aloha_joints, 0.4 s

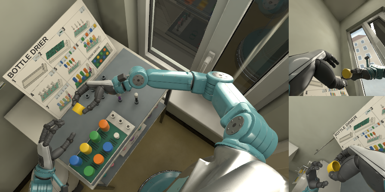R joints 29 42 -31 100 94 -28 49, 538 -118 226, 4 99 -10, 97 -6 -23, 31, tips 16 25 124, 21 72 125, 4 70 125. L joints 62 20 -89 57 33 60 67, 533 -29 221, -6 -99 -12, -50 13 -85, 55, tips 16 -12 125, 21 -82 126, 4 -81 125. Torso joints 317. Base. Camera 216 -3 1035, 18 -31 -93, -85 -53 1
[1.084, 0.357, -1.553, 0.987, 0.581, 1.048, 1.175, 0.57, 0.016, -0.012, 0.125, 0.021, -0.082, 0.126, 0.004, -0.081, 0.125, 0.508, 0.727, -0.549, 1.746, 1.634, -0.496, 0.861, 0.33, 0.016, 0.025, 0.124, 0.021, 0.072, 0.125, 0.004, 0.070, 0.125, 0.317, 0.000, 0.000, 0.000]

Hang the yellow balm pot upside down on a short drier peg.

[1.069, 0.222, -1.524, 0.754, 0.595, 1.220, 1.248, 0.57, 0.016, -0.012, 0.125, 0.021, -0.082, 0.126, 0.004, -0.081, 0.125, 0.513, 0.646, -0.588, 1.741, 1.550, -0.412, 0.982, 0.17, 0.016, 0.032, 0.123, 0.020, 0.066, 0.124, 0.005, 0.069, 0.125, 0.317, 0.000, 0.000, 0.000]
